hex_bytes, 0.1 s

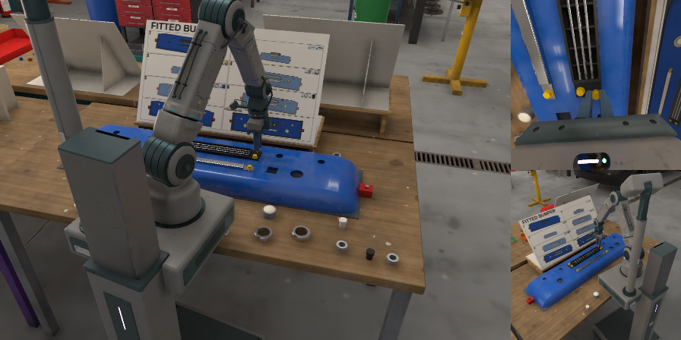R 9 789 1278, 0 100 -1, 25 1 97, 12. Base. Camera 890, 0 57 82, 100 0 0

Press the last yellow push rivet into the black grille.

80080181F800800800FFF800800800
